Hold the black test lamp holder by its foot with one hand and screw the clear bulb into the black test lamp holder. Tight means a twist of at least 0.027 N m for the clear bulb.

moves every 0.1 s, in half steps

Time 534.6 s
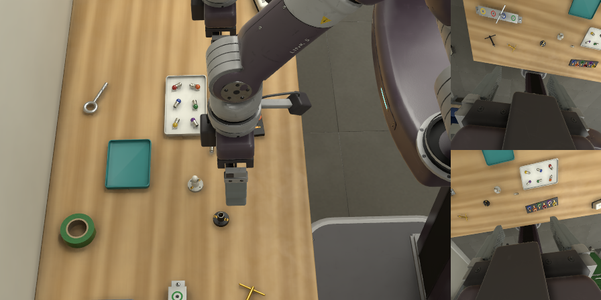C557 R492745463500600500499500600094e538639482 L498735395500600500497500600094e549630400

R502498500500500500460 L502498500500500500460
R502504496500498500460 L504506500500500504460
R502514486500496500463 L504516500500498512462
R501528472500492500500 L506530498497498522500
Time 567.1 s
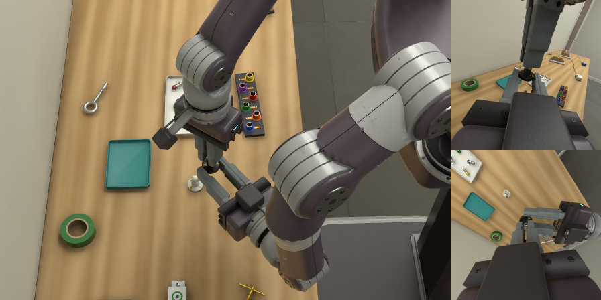C557 R488757416500600499582500442009e531660455 L487765417437501577577500563029e522696372

hold
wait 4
R504498504
hold
hold
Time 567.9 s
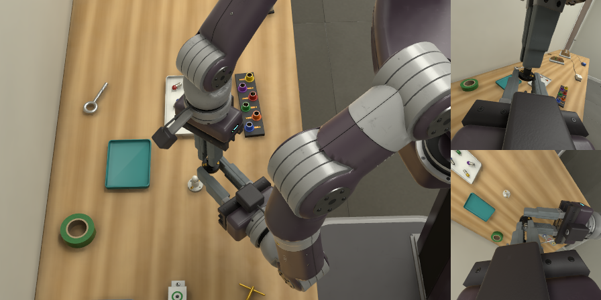C557 R488757416499600499582500442009e531660455 L487765417437501577577500563029e522696372

hold
R504498502500500500508
hold
R502498502
hold
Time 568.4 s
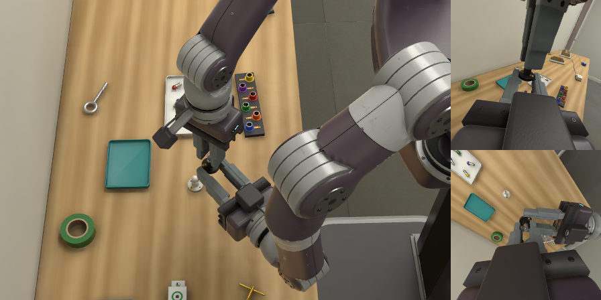C557 R488757416499600499582500442017e531660455 L487765417437501577577500563029e522696372

R502498502500476500500
R502498502500432500500
R502498502500402500500
R502498502500392502500
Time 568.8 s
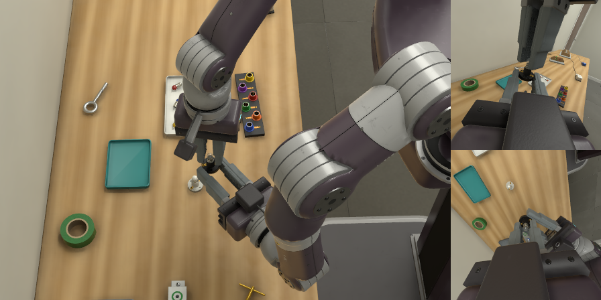C557 R488757416500600499600500493017e531660455 L487765417437501577577500563029e522696372

R502498502500390502500
R504498502500392500500
R502498502500394500500
R502498502500392500500
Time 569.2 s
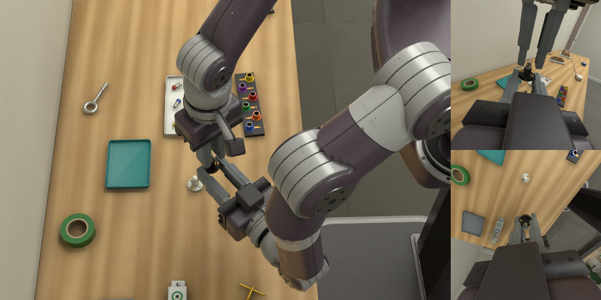C557 R488757416500600499573501568017e531660455 L487765417437501577577500563029e522696372

R502498504500390500500
R502498504500390502500
R502498502500392502500
R502498502500392500500
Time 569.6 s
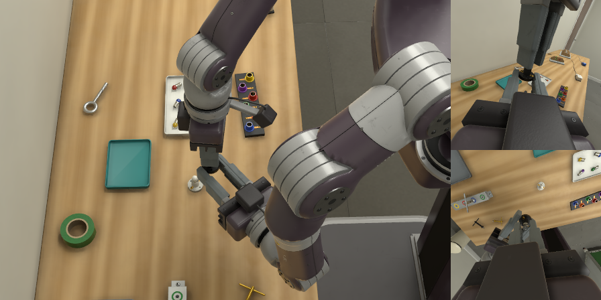C557 R488757416500600499499501600017e531660455 L487765417437501577577500563029e522696372

R502498502500390500500
R502498502500392502500
R502498502500392502500
R504498502500392502500
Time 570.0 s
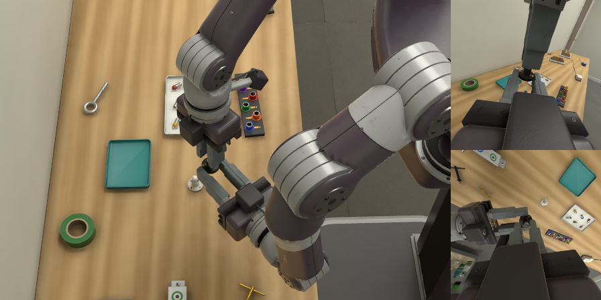C557 R488757416500600499426500567017e531660455 L487765417437501577577500563029e522696372

R502498502500394500500
R502498502502392500500
R502498502500390502500
R502498502500392502500
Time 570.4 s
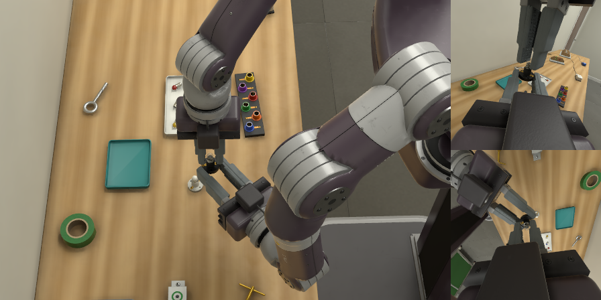C557 R488757416500600499400500490017e531660455 L487765417437501577577500563029e522696372

R502498502500394502500
R502498502500392502500
R502498502500392502500
R502498502500390500500
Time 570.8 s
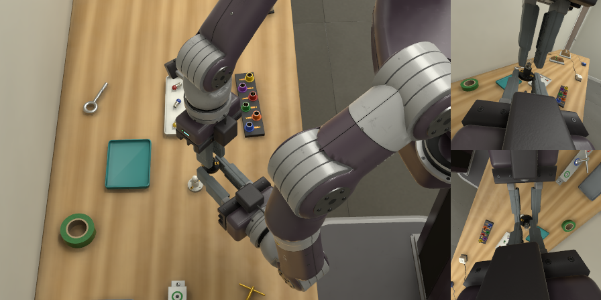C557 R488757416500600499440499420017e531660455 L487765417437501577577500563029e522696372

R502498502500392500500
R502498502500394502500
R502498502500392502500
R504498502500392502500
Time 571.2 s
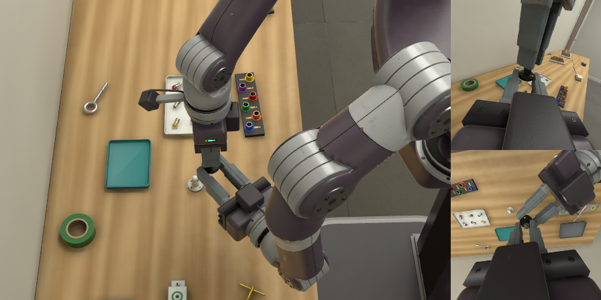C557 R488757416500600500517500401017e531660455 L487765417437501577577500563029e522696372

R502498502500416500500
R502498502500460500500
hold
hold
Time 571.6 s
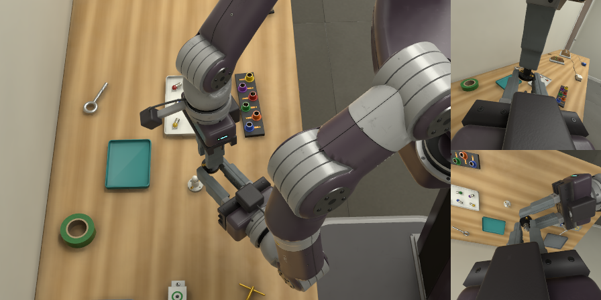C557 R488757416500600500544500410017e531660455 L487765417437501577577500563029e522696372

R502498502498500500491
hold
hold
hold
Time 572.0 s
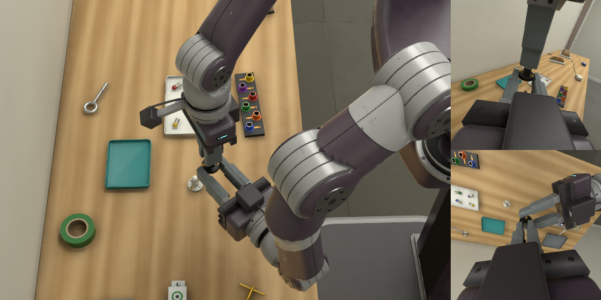C557 R488757416500600499544499410009e531660455 L487765417437501577577500563029e522696372

R502498504500526500500
R502498504500570500497
R502498502500598500506
R504498502502606500500
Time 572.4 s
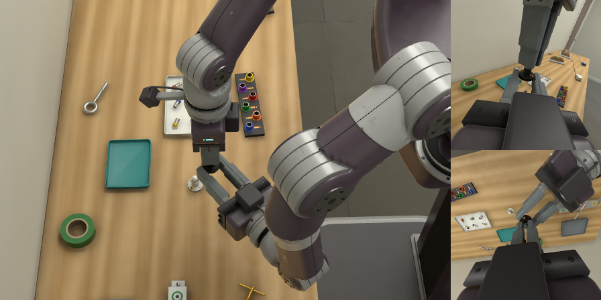C557 R488757416499600499491499400009e531660455 L487765417437501577577500563029e522696372

R504498502500610498500
R502498502500608498500
R502498504500608498500
R502498504500608500500
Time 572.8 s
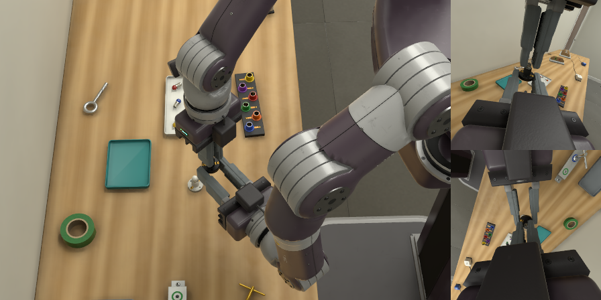C557 R488757416500600499427499432009e531660455 L487765417437501577577500563029e522696372

R504498504500608498500
R504498504500608498500
R504498502500608498500
R504498502500608498500
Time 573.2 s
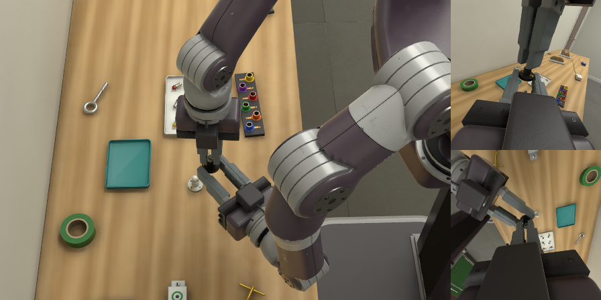C557 R488757416499600499400499507009e531660455 L487765417437501578578501563029e522696372

R504498504500610498500
R504498504500608498500
R504498504500608498500
R504498502500608498500
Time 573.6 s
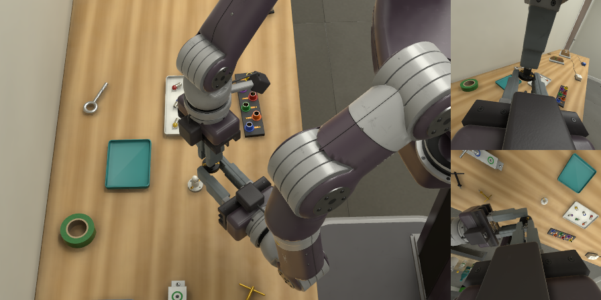C557 R488757416499600499446500584009e531660455 L487765417437501578578501563029e522696372

R504498502500610498500
R504498502500608498500
R504498502498608498500
R504498504498610500500
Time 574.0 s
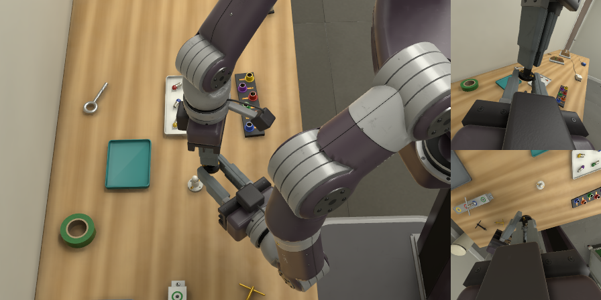C557 R488757416500600499526501597009e531660455 L487765417437501578578501563029e522696372

R504498504500610500500
R504498502500608498500
R504498502500608498500
R504498502500608498500
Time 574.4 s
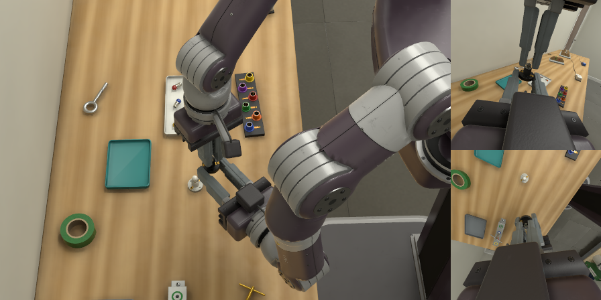C557 R488757416500600500588501547009e531660455 L487765417437501577577500563029e522696372

R504498502500610500500
R504498502500608500500
R504498502498608498500
R504498502498608498500
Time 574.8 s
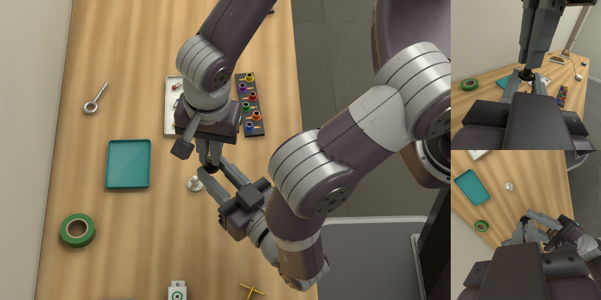C557 R488757416500600499594500467009e531660455 L487765417437501577577500563029e522696372

R502498502500584500500
R502498502500540500500
hold
hold
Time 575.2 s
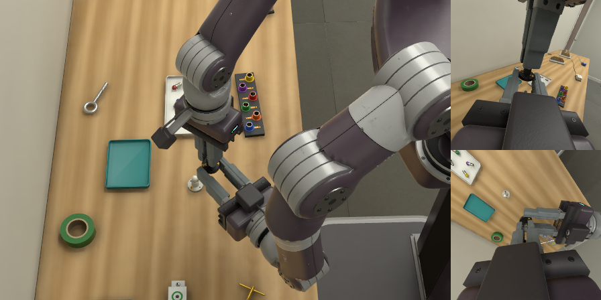C557 R488757416500600499581500442009e531660455 L487765417437501577577500563029e522696372

R504498502500500500510
R504498502500500500508
hold
hold
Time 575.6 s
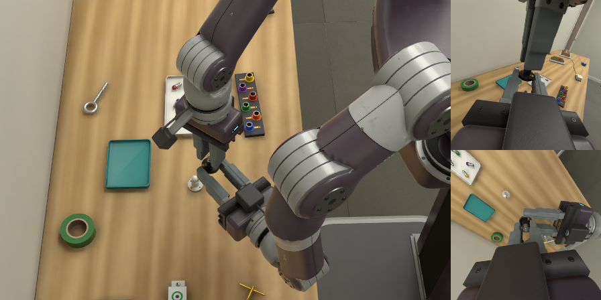C557 R488757416500600499581500442017e531660455 L487765417437501577577500563029e522696372

R502498502500492500500
R502498502500454500500
R502498502500414502500
R502498502500394502500
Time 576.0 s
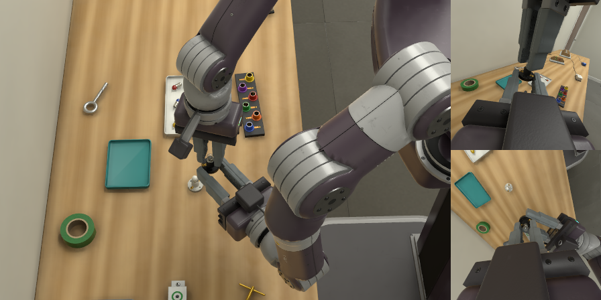C557 R488757416500600499598500482017e531660455 L487765417437501577577500563029e522696372

R502498502500394500500
R502498502500392500500
R502498504500392502500
R502498504500392502500
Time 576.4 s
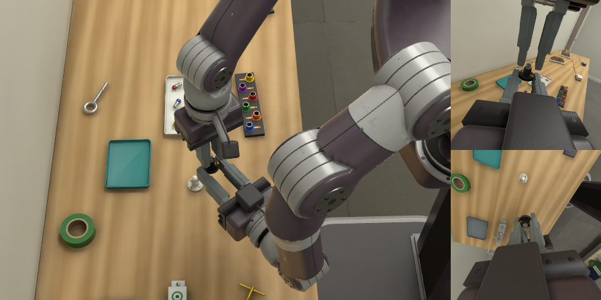C557 R488757416499600499580501560017e531660455 L487765417437501577577500563029e522696372

R502498502500392500500
R502498502500392500500
R502498502500392500500
R502498502500394500500
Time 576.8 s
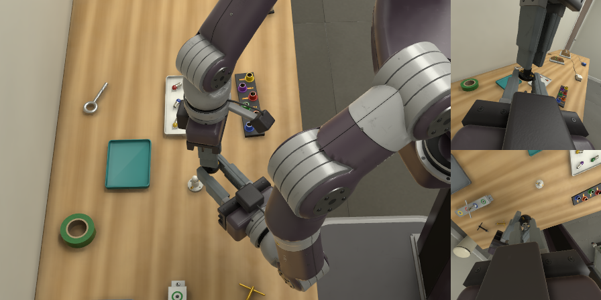C557 R488757416500600499510501600017e531660455 L487765417437501577577500563029e522696372

R502498502500392502500
R502498502500392502500
R504498502500392500500
R502498502500392500500
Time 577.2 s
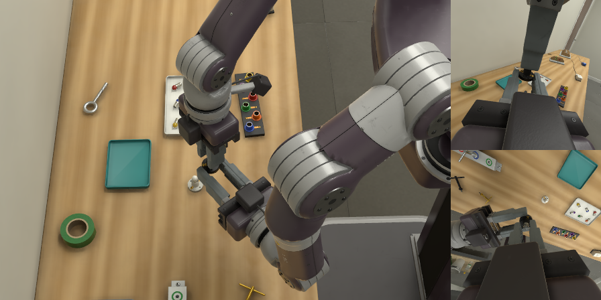C557 R488757416500600499442501581017e531660455 L487765417437501577577500563029e522696372

R502498502500390502500
R502498502500392502500
R504498502500392502500
R502498502500390502500
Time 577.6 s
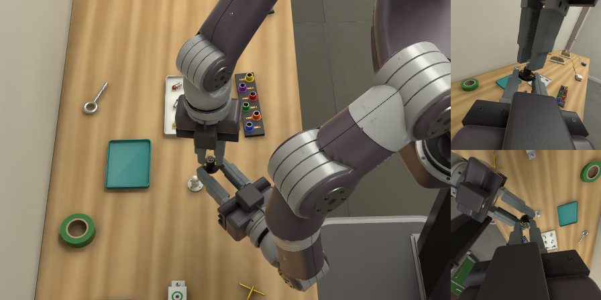C557 R488757416500600499400500501017e531660455 L487765417437501577577500563029e522696372

R502498502500392502500
R502498504500392502500
R502498504500392502500
R502498502502392502500
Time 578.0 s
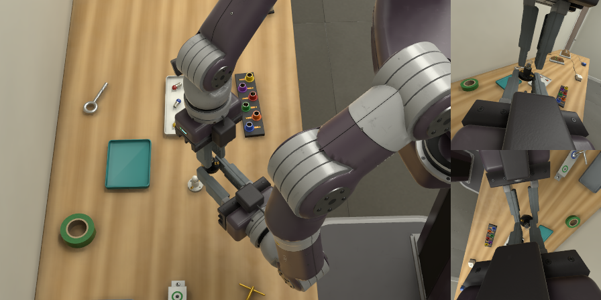C557 R488757416500600499424499435017e531660455 L487765417437501577577500563029e522696372

R502498502502390502500
R502498502500392500500
R502498502500392500500
R502498502500394502500
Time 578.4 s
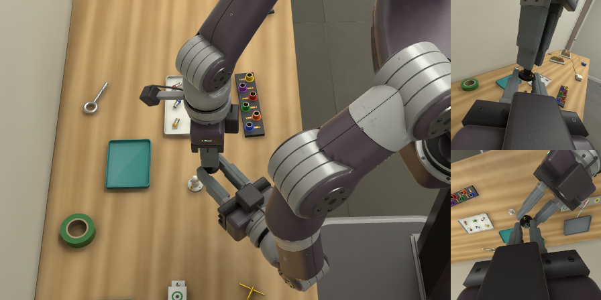C557 R488757416500600500507500400017e531661455 L487765417437501577577500563029e522696372

R504498502500400502500
R504498502500438500500
R502498502500478500500
hold
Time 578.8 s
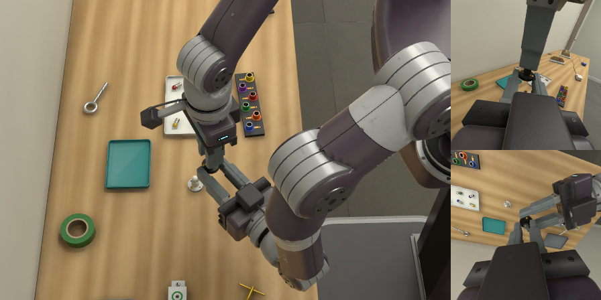C557 R488757416499600500544500410017e531660455 L487765417437501577577500563029e522696372

R502498502498500500491
hold
hold
R502498502500502500497
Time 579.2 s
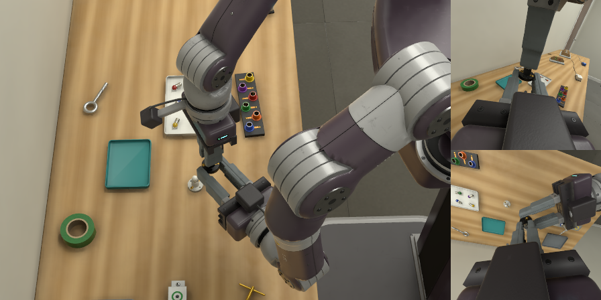C557 R488757416500600499544499410009e531660455 L487765417437501577577500563029e522696372

hold
R502500502500500500500
R502498502500506500500
R502498502500546500500
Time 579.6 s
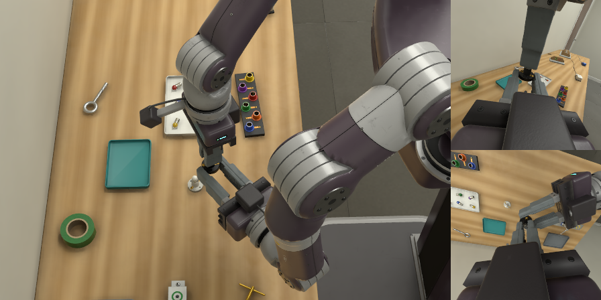C557 R488757416500600499538499407009e531660455 L487765417437501577577500563029e522696372

R502498502500588500500
R502500502500606500500
R502500502500606500500
R502498504500608500500
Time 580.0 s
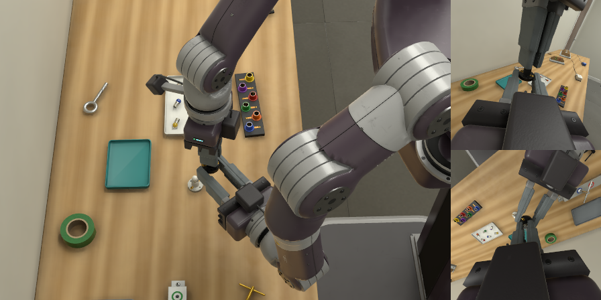C557 R488757416500600499461499408009e531661455 L487765417437501577577500563029e522696372

R502498504500608500500
R502500504500608498500
R504500504500610498500
R504498504500610500500
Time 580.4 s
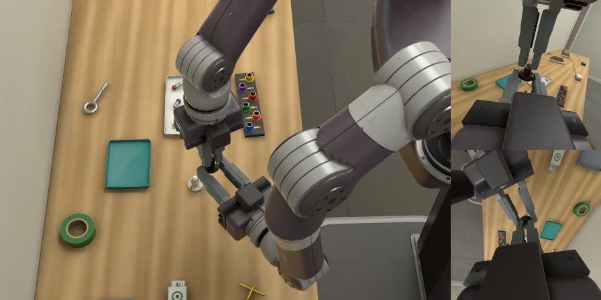C557 R488757416500600499406499467009e531661455 L487765417437501578578500563029e522696372

R504498504500608500500
R504500504500608498500
R504500504500610498500
R504500504500608498500
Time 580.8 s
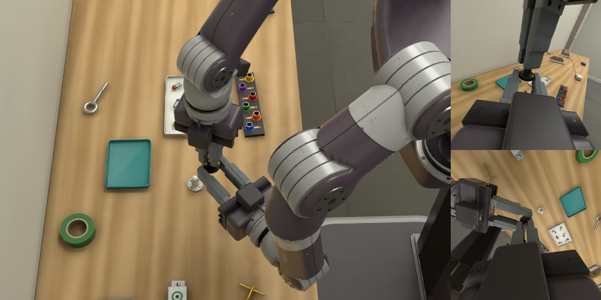C557 R488757416499600499412500547009e531660455 L487765417437501578578501563029e522696372

R504498504500608498500
R504498504500608498500
R504500502500608498500
R504500502500608498500
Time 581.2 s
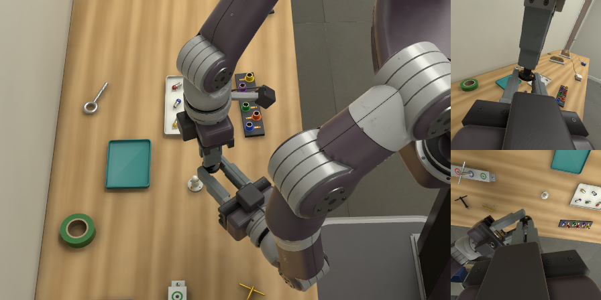C557 R488757416499600499475500597009e531661455 L487765417437501578578501563029e522696372

R504500502500608498500
R504498504500608498500
R506498504498608498500
R506498502498610498500
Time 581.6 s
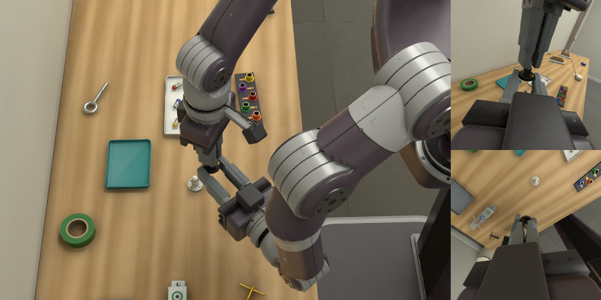C557 R488757416499600499554501584009e531661455 L487765417437501578578500563029e522696372

R504500502500610498500
R504500502500608498500
R504498502500606500500
R504498502500608500500
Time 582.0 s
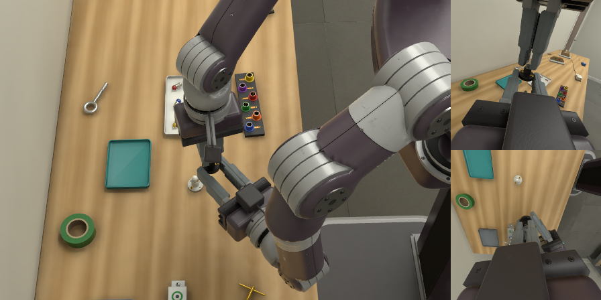C557 R488757416499600500599501517009e531661455 L487765417437501578578500563029e522696372

R504500502500610498500
R504500502498608498500
R502498502498602500500
R502498502500564500505
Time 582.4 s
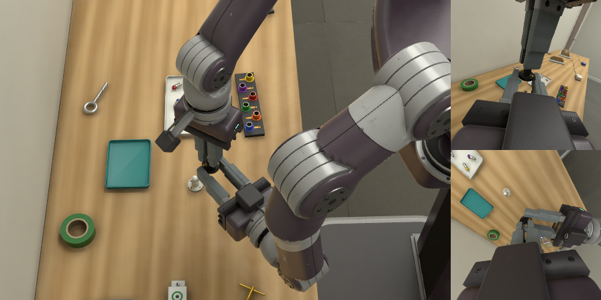C557 R488757416500600499583500445009e531661455 L487765417437501578578500563029e522696372

R504498502500522500500
hold
hold
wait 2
L502498502500500500518
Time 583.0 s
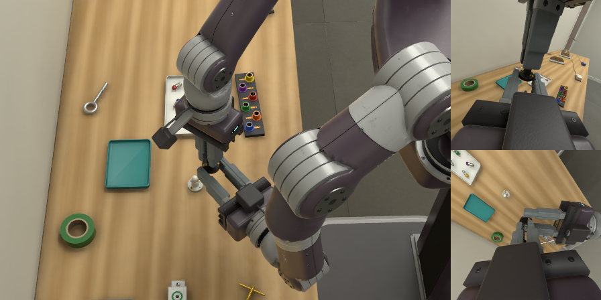C557 R488757416499600499581500441009e531661455 L487765417437501578578500563029e522696372

hold
hold
hold
L506498496
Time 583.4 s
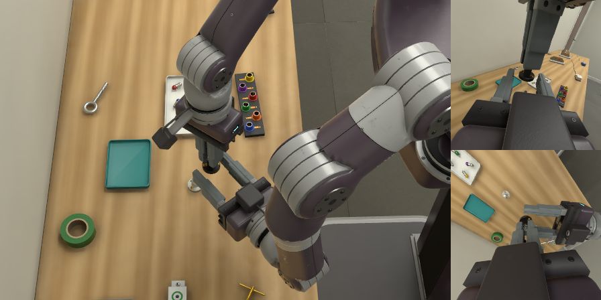C557 R488757416500600499581500441009e531661455 L487765417437501578578500563047e522696372

L517498485
L529498467
L542498449
R502510502 L550498440
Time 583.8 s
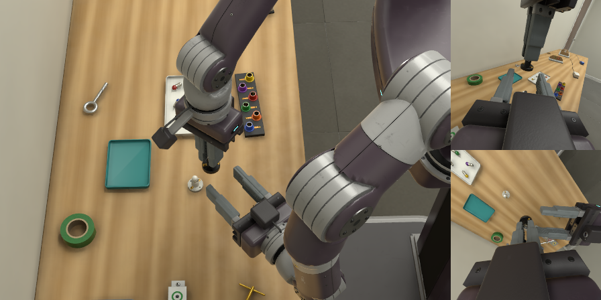C557 R488758416500600499581500441009e531661455 L494765408437501577577500563047e528696364

R500530506502498500500 L554498436
R500554506502494500500 L552496438
R502580504500492500500 L550498444
R508594502498492500500 L542498453
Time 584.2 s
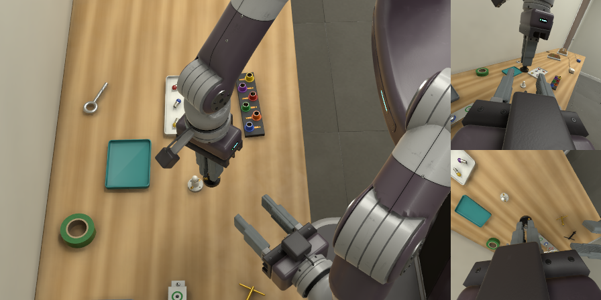C557 R488772417501600500584500445009e528668453 L505765395436501577577500564047e540696350

R514600498498490500500 L529498467
R516598497498490502500 L517498483
R516594497498492502500 L508498494
R512582498498492502500
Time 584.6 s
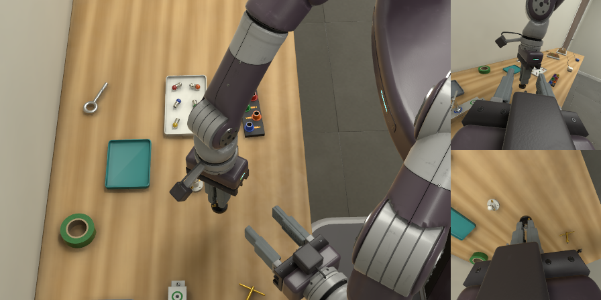C557 R491793415501600500587499451009e525683448 L508765391437501577577500563047e545695346

R506562498498494502500
R504544500500496502500
R502526502500496500500
R502516502
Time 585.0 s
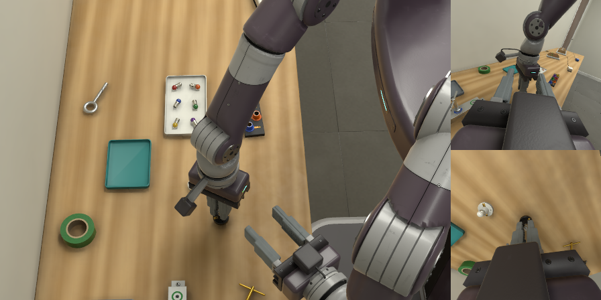C557 R491802415501600500589499454009e524691447 L508765391437501577578500563047e545695346

R502510502
R502506502
hold
hold
R502500500500500502514
